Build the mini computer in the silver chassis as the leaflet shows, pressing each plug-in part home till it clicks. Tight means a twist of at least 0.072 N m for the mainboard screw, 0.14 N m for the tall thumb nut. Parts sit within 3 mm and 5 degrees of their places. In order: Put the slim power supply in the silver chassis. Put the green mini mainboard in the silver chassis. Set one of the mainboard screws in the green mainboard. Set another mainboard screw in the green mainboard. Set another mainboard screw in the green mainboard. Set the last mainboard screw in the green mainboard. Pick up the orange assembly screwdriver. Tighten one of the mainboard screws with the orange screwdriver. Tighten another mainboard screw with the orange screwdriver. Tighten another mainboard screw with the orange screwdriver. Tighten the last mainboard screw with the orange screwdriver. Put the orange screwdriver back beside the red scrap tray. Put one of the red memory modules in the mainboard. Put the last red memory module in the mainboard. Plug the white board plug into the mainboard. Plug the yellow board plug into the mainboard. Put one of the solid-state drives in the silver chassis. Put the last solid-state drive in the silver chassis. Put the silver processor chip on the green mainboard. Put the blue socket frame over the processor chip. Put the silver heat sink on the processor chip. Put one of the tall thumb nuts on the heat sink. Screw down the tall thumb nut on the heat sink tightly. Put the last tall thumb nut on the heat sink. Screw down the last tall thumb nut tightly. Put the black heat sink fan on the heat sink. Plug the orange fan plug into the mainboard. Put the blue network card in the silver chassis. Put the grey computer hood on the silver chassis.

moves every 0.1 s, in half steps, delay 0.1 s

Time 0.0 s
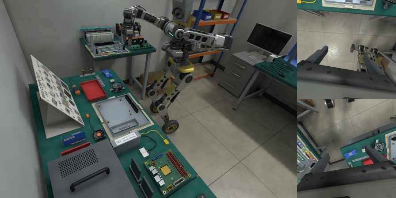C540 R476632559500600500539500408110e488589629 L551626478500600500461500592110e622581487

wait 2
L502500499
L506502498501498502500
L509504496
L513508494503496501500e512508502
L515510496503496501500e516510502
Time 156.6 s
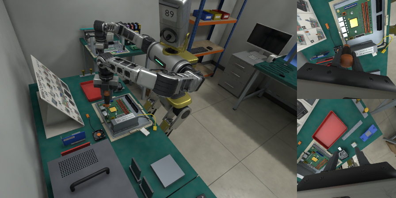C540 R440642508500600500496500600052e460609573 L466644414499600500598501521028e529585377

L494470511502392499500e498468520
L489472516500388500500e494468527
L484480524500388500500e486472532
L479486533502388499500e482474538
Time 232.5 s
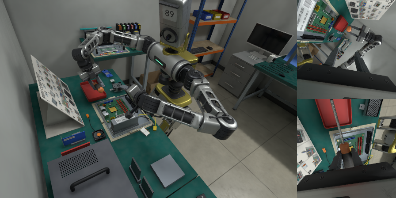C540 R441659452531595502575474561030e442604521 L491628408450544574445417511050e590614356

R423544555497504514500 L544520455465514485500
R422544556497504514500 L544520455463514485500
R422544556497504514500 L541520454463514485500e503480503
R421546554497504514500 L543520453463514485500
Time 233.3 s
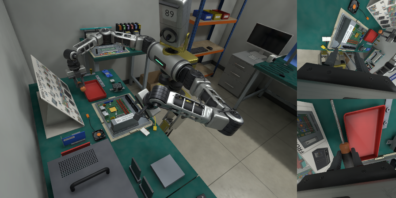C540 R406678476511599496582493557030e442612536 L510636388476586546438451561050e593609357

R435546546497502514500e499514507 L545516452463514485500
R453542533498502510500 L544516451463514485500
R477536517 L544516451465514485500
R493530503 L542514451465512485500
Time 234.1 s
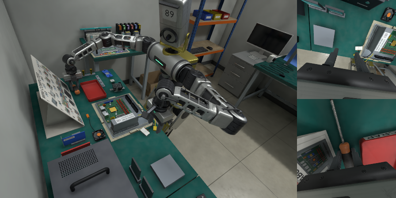C540 R396693483504600495583500556030e442617536 L527642369499600503446497584050e596608358

L504502494495502498500
hold
hold
R502500499500500500511
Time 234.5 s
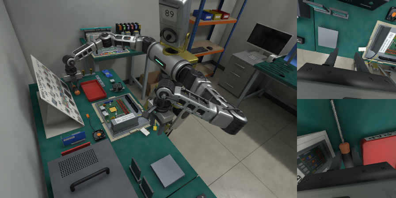C540 R396693483503600495583500556030e442618535 L528642368500600500447500585050e596608358

hold
R500496500 L496502500500500500471
R498476501 L478506499499500503500
R501452502 L454514498496500506500
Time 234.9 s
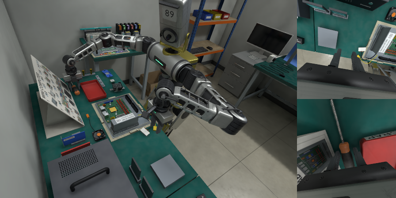C540 R396691483503600495583500556041e442617536 L526642368499600500447499585021e595608358

R509428505500494500500 L427520497494500507500e445490489
R521414513500486500500 L407524496493500509500
R541420524501472502500 L398526496492500512500
R563432536501458502500 L396528497492500512500
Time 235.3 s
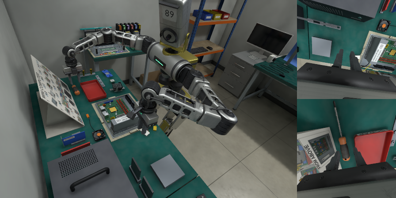C540 R401674486503600495576501565041e444609544 L507647367493600495447500585021e581607355

R574438540501452502500 L394528498492500512500
R575438542501450502500 L394526498493500514500
R575440542503450501500 L396528497493500514500
R575440542503450501500 L395528495493500514500e425502513
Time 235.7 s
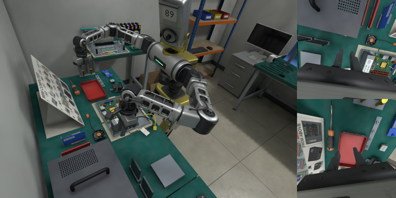C540 R417661495502600497548502588041e451606560 L485654367484598490447500585021e563609356

R575440542503450501500 L394526496490500513500
R575440542503450501500 L394524496490500513500
R571442539503452501500 L396528497493500514500
R565448535502458499500 L395528495493500514500
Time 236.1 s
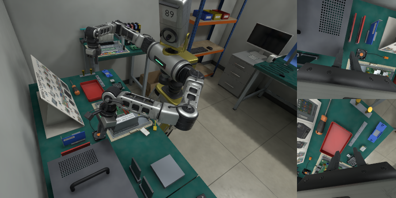C540 R433648504500600499513501599041e458605571 L462659366475596485447500585021e546610361

R548462525500468500500 L395526495492500512500
R529476516500480500500 L398530496492500512500
R515490509502490499500 L418546496494500511500
L442560497495500509500e457526532
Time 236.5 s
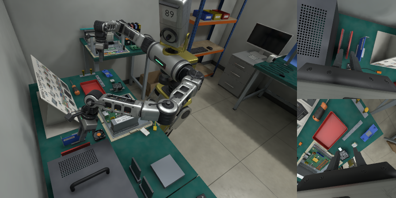C540 R440642508499600500496500600041e462605575 L441667365468593480447500585021e531615369

L469554498
L488538498
L499520498
hold
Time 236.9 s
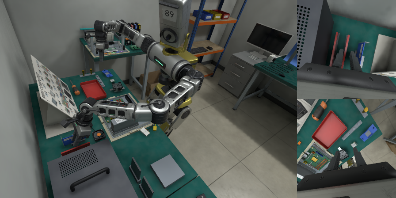C540 R440642508500600500496500600041e462606574 L437676364466592479447500585021e527619372

hold
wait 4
L500516500498498501500
L500530500
L500540500
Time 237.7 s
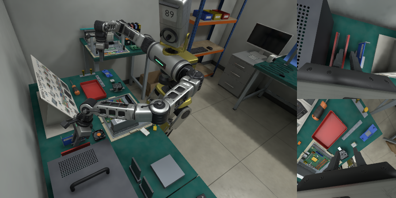C540 R440642508500600500496500600041e462606574 L437678364466591478446500584021e527621372

L500540500
L500534500
L500522500
L500512500
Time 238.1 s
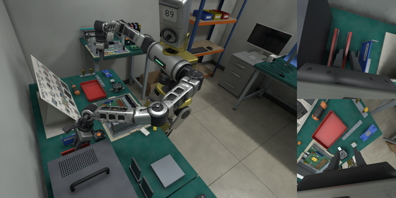C540 R440642508500600500496500600041e462606574 L437685364466591478446500584021e527624373

hold
hold
L500498500501500502479
hold
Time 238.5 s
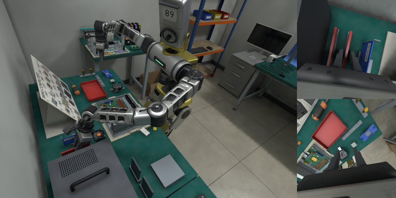C540 R440642508500600500496500600041e462606574 L437686365466591478446500584021e527625373

hold
hold
hold
hold
L502478499
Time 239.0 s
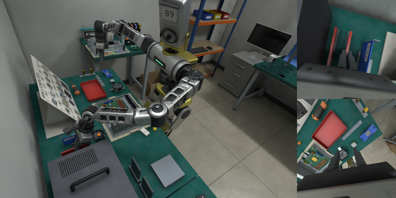C540 R440642508500600500496500600041e462606574 L437686364465591478446500584005e527625373

L502452499499500498500
L504426505501502497500e507456491
L506412515502508499500
L517414534500518500500
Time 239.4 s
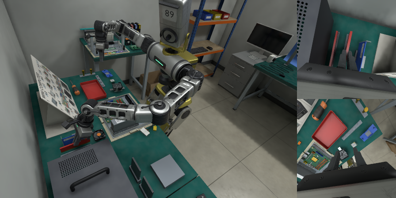C540 R440642508500600500496500600041e462605574 L438672366465591479448500586005e529617371

L528428555500530500500
L538454573500540500500
L546480587499548498500
L549496594500552500500
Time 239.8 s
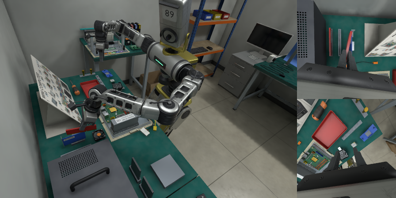C540 R440642508500600500496500600041e462606574 L446661381461591489474500597005e536613366

L551502593502552499500e529502481
L551502593502552499500e522498486
L552500595500552500500e516500491
R500500500 L552502595499552498500e508502494
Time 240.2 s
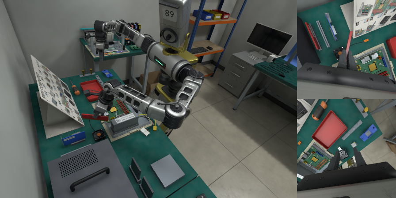C540 R440642508500600500496500600041e462605574 L457661401459591505513501599005e542613363

L551502593501550497500e502506499
L552500595502550499500e496502502
L554500594502552499500
L555500592500552500500
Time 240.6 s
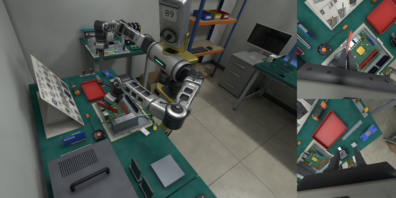C540 R440642508500600500496500600041e462605574 L468661422465592520550500587005e541613363

L555502592500550500500
L553508593500550500500
L550518585502546499500
L536542559502534499500
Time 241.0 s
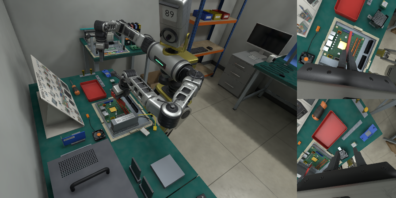C540 R440642508500600500496500600041e462605574 L480663442474591531578500563005e536616366

L521564533500518500500e489528509
L508558514500508500500
L502538504
L499520498
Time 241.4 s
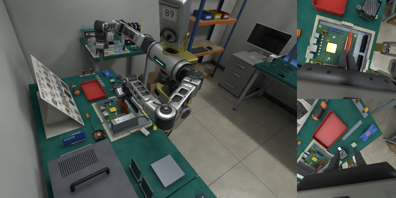C540 R440642508500600500496500600041e462605574 L482674446477591534583500556005e534621367

hold
hold
L500498500
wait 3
L497508499500502500500
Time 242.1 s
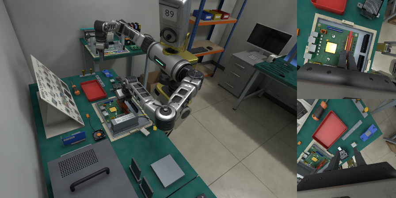C540 R440642508500600500496500600041e462605574 L482675446477591533583500556005e535622367

L495516498500504500500
L496518500
L498514501
L500508500
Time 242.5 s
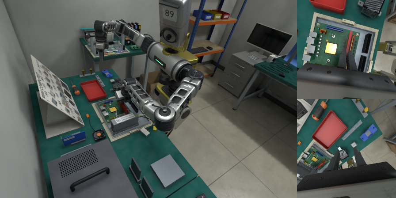C540 R440642508500600500496500600041e462605574 L482679446478591534584500554005e534624368

hold
hold
L502500499
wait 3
L500508500
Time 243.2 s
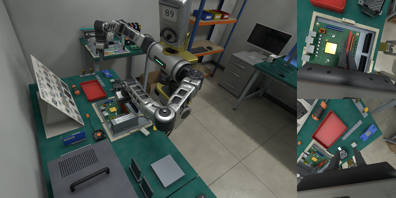C540 R440642508500600500496500600041e462605574 L482679446478591534584500554005e535624368

L500516500
L500518500
L500520500
L498528501
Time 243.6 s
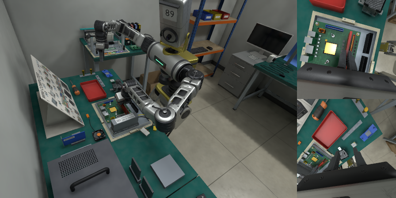C540 R440642508500600500496500600041e462605574 L482680446477591534584501554005e535625368

L499534503498500496500
L497536503
L497540503496500495500
L499542503493500494500
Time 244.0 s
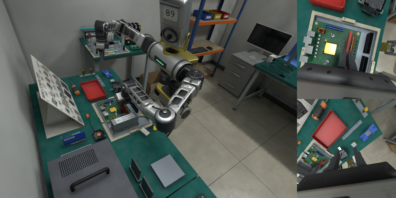C540 R440642508499600500496500600041e462605574 L482682446478591534584501554005e535626368

L499538503492500492500
L497534503498500496500
L496532506505500502500
L498534505503500501500
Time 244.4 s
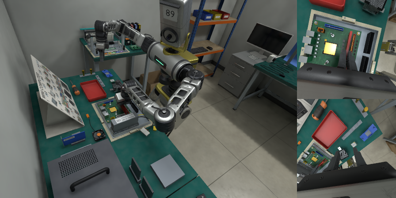C540 R440642508500600500496500600041e462605574 L482682446477591534584501554005e535626368

L498534505498500496500
hold
L497534503496500495500
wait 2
L499522503
L501512502498500496500
L500504500
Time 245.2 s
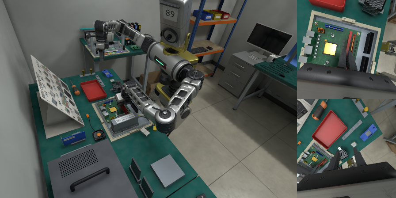C540 R440642508500600500496500600041e462605574 L482682446477591535584501554005e535626367

L502498499
L502496499
hold
hold
L502496499497500499515
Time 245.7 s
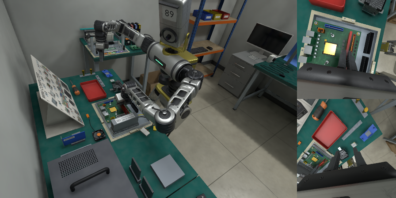C540 R440642508500600500496500600041e462605574 L482682446477591535584500554005e536626367

hold
hold
hold
hold
hold
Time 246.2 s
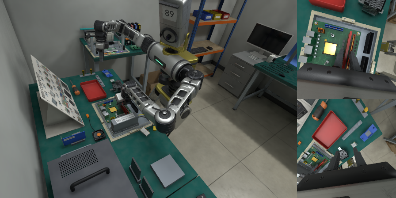C540 R440642508500600500496500600041e462605574 L482681446478591535584500554020e535626367

L500490500
L499470498
L498456496499498498500
L496450491499494498500
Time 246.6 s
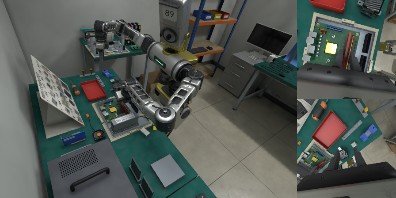C540 R440642508500600500496500600041e462605574 L482675445478591534584500554020e535623367

L489456481499490498500e502466495
L483466466497482499500
L474478446495472498500
L466484425492462497500
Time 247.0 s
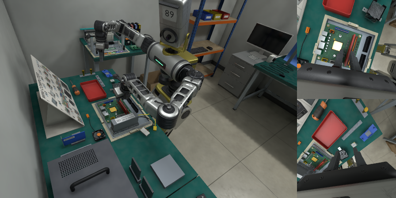C540 R440642508500600500496500600041e462606574 L478668438475592529576500565020e537617365

L461486410491452495500
L457484401491448493500
L455484395489446494500
L455486395489446494500
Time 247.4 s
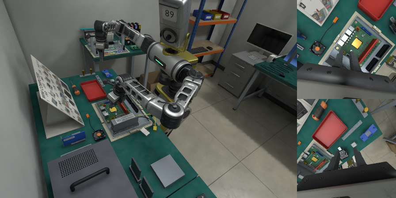C540 R440642508500600500496500600041e462605574 L469664417472595512546503589020e540613364

L457484395489446494500e498478501
L458484396489444494500e490476507
L458484396489444494500e481476512
Re503496503 L458486396489446494500
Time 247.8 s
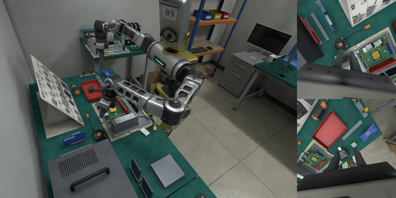C540 R440642508500600500496500600041e462606574 L460661394476597493507509599020e538609365

L458482398488446497500
L460482397488446497500
L460484397489446494500
L462486401489448494500
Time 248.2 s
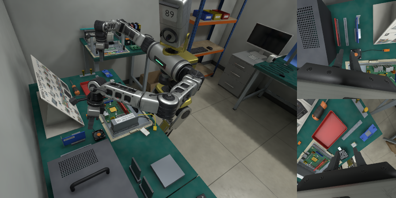C540 R440642508500600500496500600041e462604575 L451657371486596477467518593020e530606370

L467504414489454496500
L475538437492466497500
L484568463495480498500
L494576485
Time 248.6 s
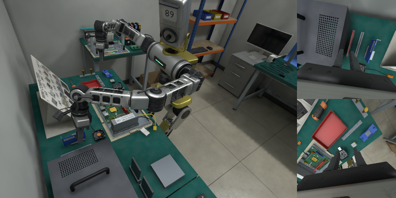C540 R440642508500600500496500600041e462604575 L446664357496595469444524580020e520610379

L499570498
L500554500
L498534501
L498514501
